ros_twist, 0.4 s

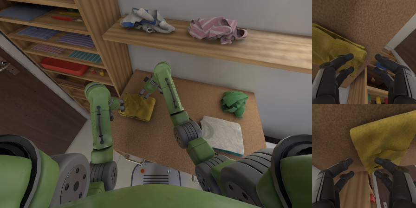R 572 71 909, 20 41 -89, -89 45 1, 51, tips 19 -33 147, 18 33 147, -18 34 147, -18 -33 147. L 443 240 913, 29 6 -96, -21 98 -1, 50, tips 19 33 147, 18 -33 147, -18 -33 147, -18 33 147. Base. Head 0 57. Camera 102 1 1500, 54 0 -84, 0 -100 0

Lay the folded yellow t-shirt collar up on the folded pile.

right_twist: {linear: {x: 0.028, y: 0.047, z: -0.011}, angular: {x: 0.03, y: 0.04, z: 0.08}}
right_gripper: {position: 0.048}
right_thumb: {thumb_x: 0.000, thumb_y: 0.003, thumb_z: 0.000}
right_index: {index_x: 0.000, index_y: -0.002, index_z: 0.000}
right_middle: {middle_x: 0.000, middle_y: -0.002, middle_z: 0.000}
right_ring: {ring_x: 0.000, ring_y: 0.003, ring_z: 0.000}
left_twist: {linear: {x: 0.007, y: -0.033, z: -0.012}, angular: {x: -0.13, y: 0.08, z: 0.56}}
left_gripper: {position: 0.048}
left_thumb: {thumb_x: 0.000, thumb_y: 0.000, thumb_z: 0.000}
left_index: {index_x: 0.000, index_y: 0.003, index_z: 0.000}
left_middle: {middle_x: 0.000, middle_y: 0.003, middle_z: 0.000}
left_ring: {ring_x: 0.000, ring_y: -0.003, ring_z: 0.000}
cmd_vel: {linear: {x: 0.000, y: 0.000}, angular: {z: 0.000}}
head: {pan: 0.00, tilt: 0.00}
